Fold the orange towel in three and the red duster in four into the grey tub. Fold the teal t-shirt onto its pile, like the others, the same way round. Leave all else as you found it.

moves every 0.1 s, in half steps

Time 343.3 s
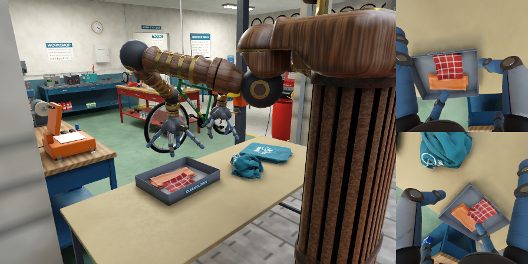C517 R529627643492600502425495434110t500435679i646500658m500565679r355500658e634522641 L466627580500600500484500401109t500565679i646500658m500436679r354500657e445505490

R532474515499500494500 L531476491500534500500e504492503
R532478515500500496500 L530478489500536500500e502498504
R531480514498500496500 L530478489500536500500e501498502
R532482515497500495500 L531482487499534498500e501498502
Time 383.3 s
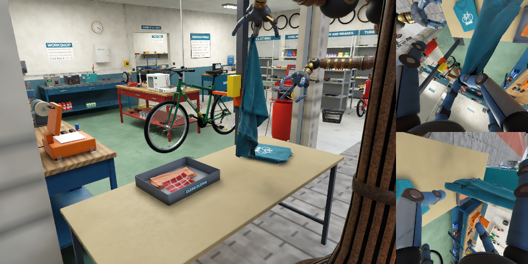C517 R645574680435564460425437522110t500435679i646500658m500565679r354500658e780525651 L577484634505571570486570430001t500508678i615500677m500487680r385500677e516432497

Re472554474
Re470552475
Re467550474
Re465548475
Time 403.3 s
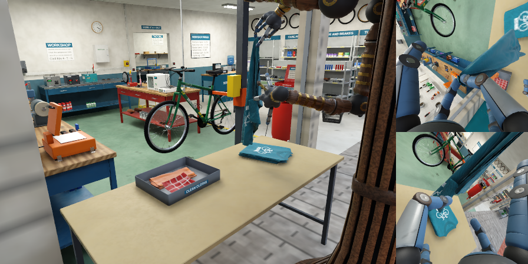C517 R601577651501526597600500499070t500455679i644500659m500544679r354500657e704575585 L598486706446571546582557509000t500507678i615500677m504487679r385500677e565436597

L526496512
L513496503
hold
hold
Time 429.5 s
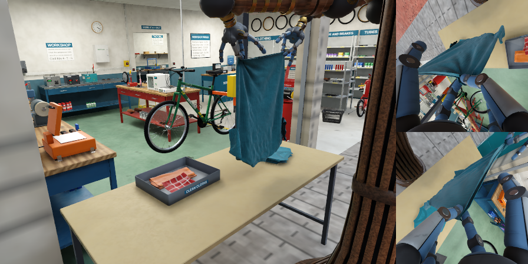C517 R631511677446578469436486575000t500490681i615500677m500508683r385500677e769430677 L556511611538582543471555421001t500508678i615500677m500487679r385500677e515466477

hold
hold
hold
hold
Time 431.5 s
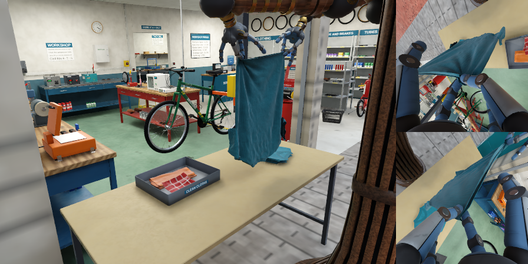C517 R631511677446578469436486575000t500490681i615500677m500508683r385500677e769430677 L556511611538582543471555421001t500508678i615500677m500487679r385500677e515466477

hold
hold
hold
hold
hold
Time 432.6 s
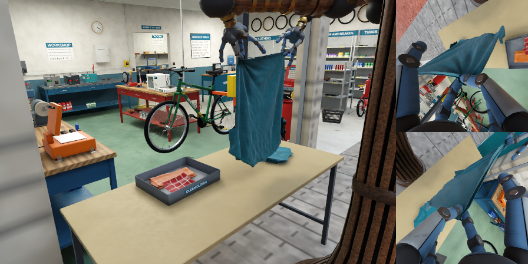C517 R631511677446578469436486575000t500490681i615500677m500508683r385500677e769430677 L556511611538582543471555421001t500508678i613500678m500487679r388500677e515466477

Li482500506r518500506
Li482500505r518500505
Li482500504r518500504
Li482500503r518500503
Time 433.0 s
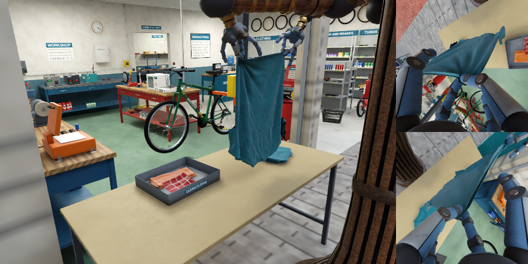C517 R631511677446578469436486575000t500490681i615500677m500508683r385500677e769430677 L556511611538582543471555421001t500508678i589500684m500487679r411500684e515466477

Li483500502r518500502
Li487500501r514500501
Li491500500r510500500
Li493500499r508500499
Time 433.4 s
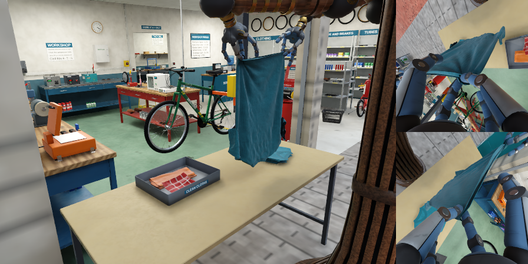C517 R631511677446578469436486575000t500490681i615500677m500508683r385500677e769430677 L556511611538582543471555421001t500509680i574500686m500489679r428500685e515466477

Li494500499r506500499
Li494500499r506500498
Li494500498r505500498
Li495500498r505500498
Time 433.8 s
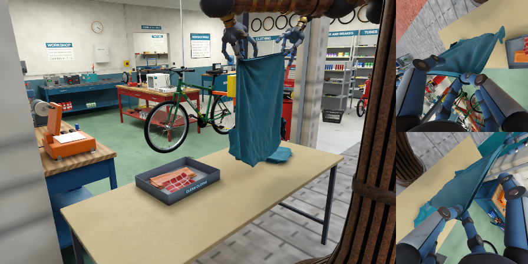C517 R631511677446578469436486575000t500490681i615500677m500508683r385500677e769430677 L556511611538582543471555421001t500509680i566500684m500489679r435500683e515466477

Ri497500500r501500499 Li495500498r506500498
Ri484500506r513500505 Li495500498r506500498
Ri482500506r518500506 Li494500498r506500498
Ri482500505r518500506 Li495500498r505500498
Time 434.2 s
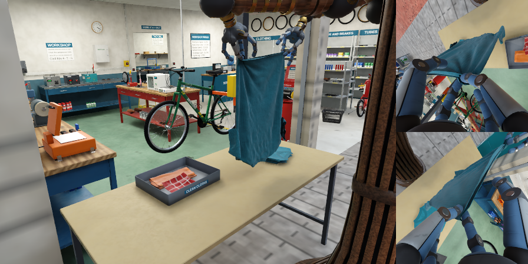C517 R631511677446578469436486575000t500490681i601500682m500508683r398500682e769430677 L556511611538582543471555421001t500508679i559500681m500488679r442500681e515466477

Ri482500504r518500505 Li495500498r504500498
Ri482500503r518500504 Li496500498
Ri482500502r516500502
Ri486500501r511500501
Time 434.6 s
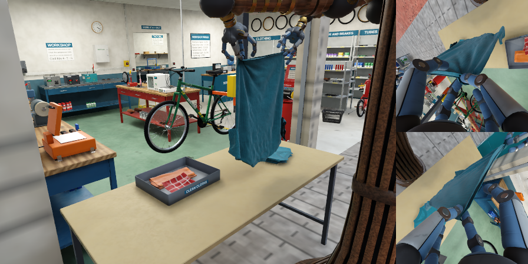C517 R631511677446578469436486575000t500490681i579500685m500508683r418500686e769430677 L555511611538582543471555421001t500508679i555500679m500488679r445500679e515466477

Ri489500500r508500500
Ri492500499r507500499
Ri493500499r506500499
Ri494500499r506500499
Ri494500498r506500499
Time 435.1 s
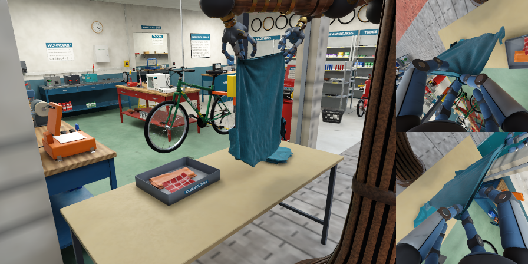C517 R631511677446578469436486575000t500489682i568500684m500508683r427500685e769430677 L555511611538582543471555421001t500508679i555500679m500488679r445500679e515466477

Ri495500498r506500499
Ri495500498r506500498
Ri495500498r505500498
Ri495500498r505500498
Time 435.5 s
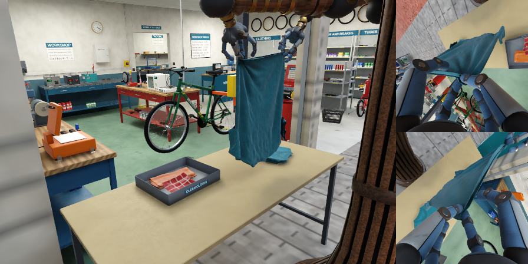C517 R631511677446578469436486575000t500489682i560500682m500508683r436500683e769430677 L556511611538582543471555421001t500508679i555500679m500488679r445500679e515466477

Ri495500498r505500498e495510503 Le499502507
Ri495500498r506500498
R501496497r506500498e495512503 Le497506508
Rr505500497e495512503 Le497508508
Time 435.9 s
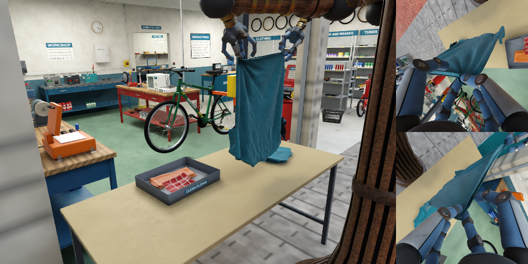C517 R631511677446578469436486575000t500490682i555500679m500508683r443500680e769431677 L556512611538582543471554421001t500508679i555500679m500488679r445500679e515466477

Re496514500 L504498498e497512508
Re496514500 Le497510508
Re496516500 L501496497e499512507
Re496518500 Le499512507
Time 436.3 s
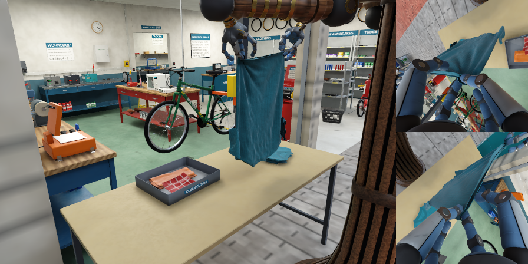C517 R631511677446578469436486575000t500490682i555500679m500508683r445500679e770434676 L556511611538582543471555421001t500508679i555500679m500488679r445500679e515468478

Re497520499 Le499514507
Re497522499 Le497516508
Re496522500 Le497516508
Re496524500 Le498516510
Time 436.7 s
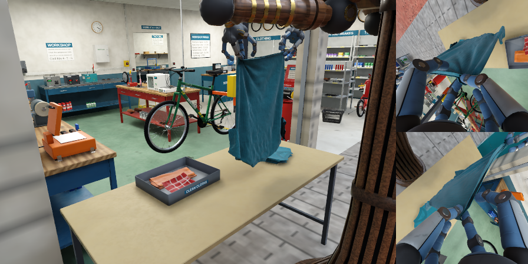C517 R631510677446578469436486575000t500490682i555500679m500508683r445500678e770438674 L556511611538582543471555421001t500508679i555500679m500488679r445500679e515471478

Re495524498 Le498518510
Re495526498 Le500520509
R501496497e495526498 Le500520509
Re495528498 Le500520509
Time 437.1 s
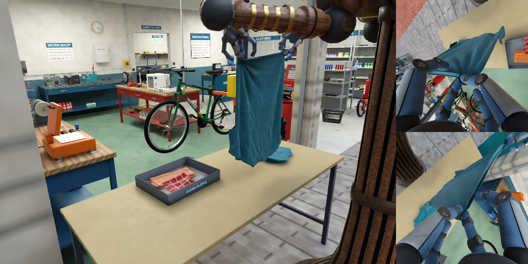C517 R631510677446578469436486575000t500490682i555500679m500508683r445500678e770443673 L555511611538582543471554421001t500508679i555500679m500488679r445500679e515475479

Re495528498 Le501520511
Re495528498 Le499520512
Re495528498 Le499520512
Re495528498 Le501522511
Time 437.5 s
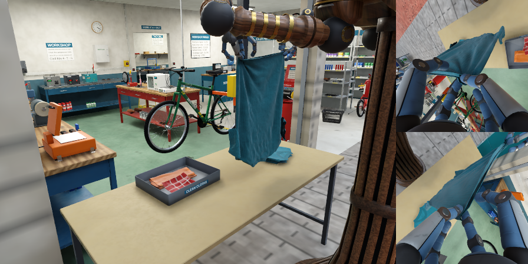C517 R631510677446578469436486575000t500490682i555500679m500508683r445500678e770448671 L555511611538582543471554421001t500508679i555500679m500488679r445500679e515479480

Re495530498 Le501522511
Re493530499 Le501522511
Re493528499 Le501520511
Re493528499 Le501520511
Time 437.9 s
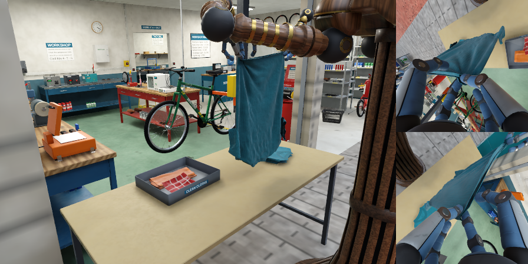C517 R631510677446578469436486576000t500490682i555500679m500508683r445500678e770454669 L556511611538582543471555421001t500508679i555500679m500488679r445500679e516483481

Re493528499 Le501520511
Re491528500 Le501520511
Re491528500 Le501520511
Re490528498 Le502520513
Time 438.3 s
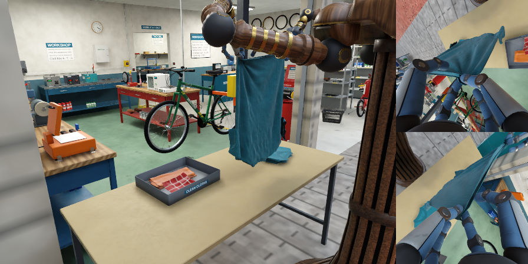C517 R631510677446578469436486575000t500490682i555500679m500508683r445500678e770459668 L556511611538582543471555421001t500508679i555500679m500488679r445500679e516487482

Re490528498 Le502522513
Re490528498 Le502522513
Re488530499 Le502520513
Re488530499 Le503520512
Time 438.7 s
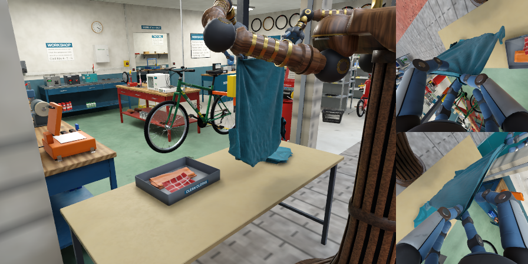C517 R631510677446578469436486575000t500490682i555500679m500508683r445500678e769465666 L556511611538582543471555421001t500508679i555500679m500488679r445500679e517492484

Re488530499 Le503522514
Re488530499 Le503522514
Re488530499 Le504520513
Re487530500 Le504522513
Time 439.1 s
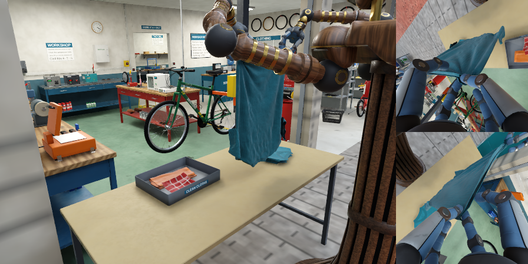C517 R631510677446578469436486576000t500490682i555500679m500508683r445500678e767471665 L556511611538582543471555421001t500508679i555500679m500488679r445500679e518496486

Re487528500 Le504522513
Re487528500 Le504520513
Re487528500 Le504520513
Re487524500 Le504518513
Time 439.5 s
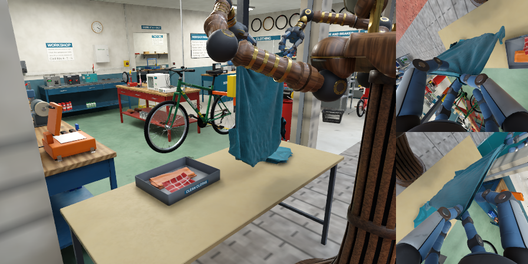C517 R631510677446578469436486575000t500490682i555500679m500508683r445500678e766477663 L556511611538582543471555421001t500508679i555500679m500488679r445500679e520500488

R504500498e488522499 L501500497e503516512
Re489520501 Le503514512
Re487518502 Le503514510
Re487516502 Le503512510
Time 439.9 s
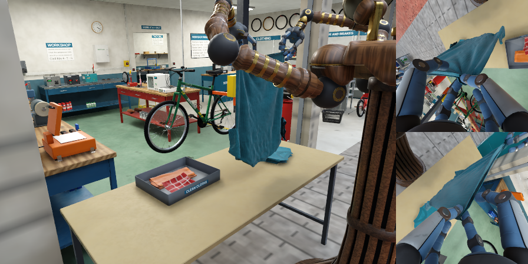C517 R631510677446578469436486575000t500490682i555500679m500508683r445500678e764481662 L556511611538582543471555421001t500508679i555500679m500488679r445500679e521503489

Re488516503 L503500496e503512510
Re490512503 Le501510511
Re490510503 Le500510509
hold
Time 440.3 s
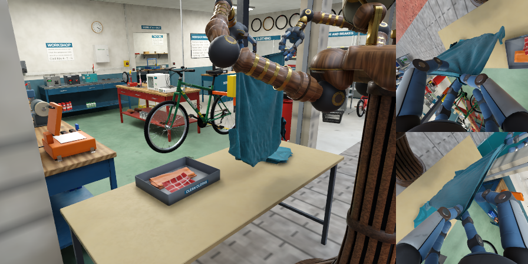C517 R631510677446578469436486575000t500490682i555500679m500508683r445500678e764484662 L556511611538582543471555421001t500508679i555500679m500488679r445500679e521505490

Re491508504 Le502506508
R501500497
L501500497
hold
hold
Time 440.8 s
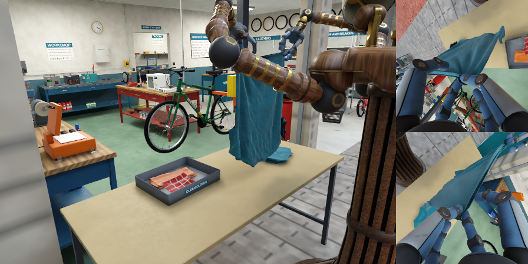C517 R631511677446578469436486575000t500490682i555500679m500508683r445500678e763485662 L556511611538582543471555421001t500508679i555500679m500488679r445500679e522506490

hold
hold
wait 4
R503498496
hold
